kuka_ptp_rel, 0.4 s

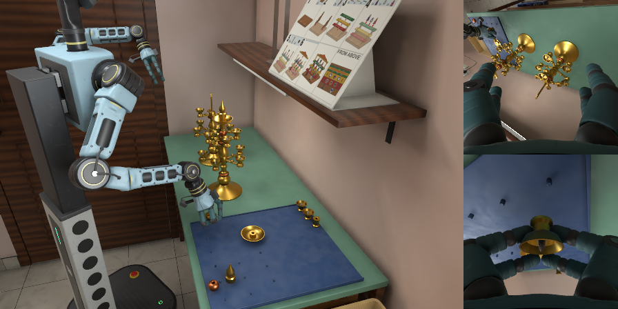R joints -47 13 18 121 2 -61 -38, 239 -440 49, 25 -35 -90, 80 59 -1, 14, tips 19 -15 109, 19 16 109, -19 9 106, -19 -9 106. L joints 116 66 -111 102 132 -72 -95, 460 200 420, -2 -59 -81, 56 66 -50, 112, tips 19 66 131, 19 -66 131, -19 -66 131, -19 66 131. Torso joints 849. Base. Camera -369 -1130 782, 63 63 -45, 71 -71 -1

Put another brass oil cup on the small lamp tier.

R: PTP_REL {A1 1.14, A2 -0.47, A3 -13.54, A4 1.87, A5 -10.67, A6 3.40, A7 -3.66}
R: GRIP(0.4)
L: PTP_REL {A1 0.01, A2 0.04, A3 -0.01, A4 0.07, A5 -0.03, A6 0.03, A7 0.03}
